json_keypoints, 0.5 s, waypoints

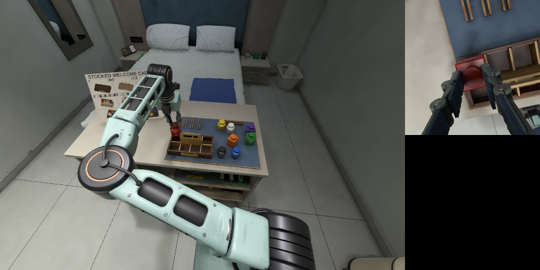R 509 348 946, 17 1 -99, 2 -100 0, 30. Base. Camera -3 144 1479, 64 8 -76, 12 -99 0
{"arm": {"points": [489.0, 347.5, 1064.6, 508.7, 373.2, 946.4, 509.5, 323.3, 946.2]}, "base": [0.0, 0.0, 0.000]}

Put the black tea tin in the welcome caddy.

{"arm": {"points": [488.1, 346.9, 1050.2, 508.2, 357.8, 932.0, 508.6, 337.6, 931.9]}, "base": [0.0, -0.1, 0.000]}
